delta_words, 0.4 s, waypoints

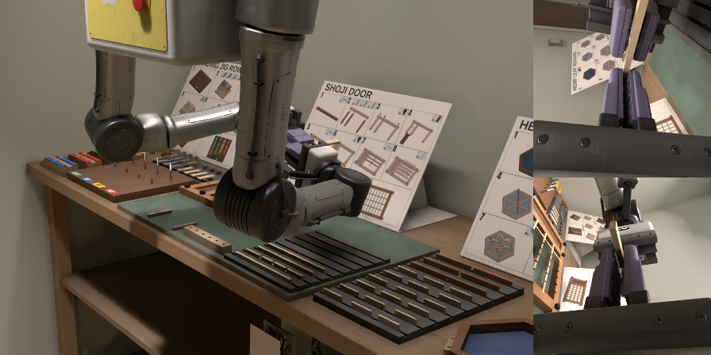R 52 389 1580, -57 -26 78, 16 -97 -20, 9. L 74 383 1628, 57 25 -79, -15 97 19, 4. Base. Camera 581, 0 27 96, 100 1 0

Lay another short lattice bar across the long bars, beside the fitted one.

R right 7 down 3 near 10 open 1 L left 5 away 8 tipaway 1 close 4 B500500500
